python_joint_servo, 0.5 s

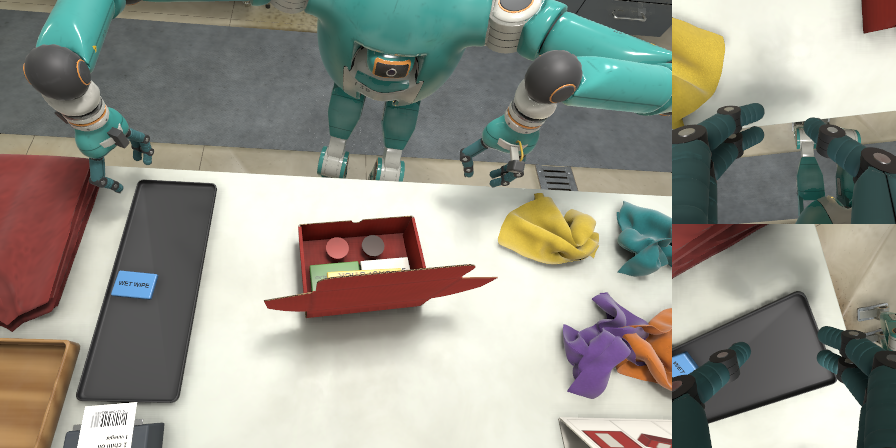R joints 100 90 -59 82 -83 97 29, 547 -451 106, 2 0 -100, -98 21 -2, 58, tips 0 -38 145, 12 37 147, -12 37 147. L joints 106 84 -51 126 -74 100 -20, 416 226 136, 5 0 -100, -1 -100 0, 34, tips 0 26 145, 12 -25 146, -12 -25 147. Torso joints 350. Base. Camera 883 -28 742, -44 -2 -90, -18 98 7
right.servo_j([1.741, 1.572, -1.029, 1.427, -1.446, 1.693, 0.515])
right.gripper.move(0.058)
right.move_thumb(0.000, -0.038, 0.145)
right.move_index(0.012, 0.037, 0.147)
right.move_middle(-0.012, 0.037, 0.147)
left.servo_j([1.854, 1.466, -0.884, 2.204, -1.286, 1.746, -0.350])
left.gripper.move(0.034)
left.move_thumb(0.000, 0.026, 0.145)
left.move_index(0.012, -0.025, 0.146)
left.move_middle(-0.012, -0.025, 0.147)
torso.move(0.350)
base.move(0.000, 0.000, 0.000)

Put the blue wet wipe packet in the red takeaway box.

right.servo_j([1.740, 1.570, -1.030, 1.421, -1.447, 1.691, 0.507])
right.move_middle(-0.012, 0.038, 0.147)
left.servo_j([1.858, 1.459, -0.886, 2.202, -1.288, 1.749, -0.346])
base.move(0.009, -0.020, 0.039)
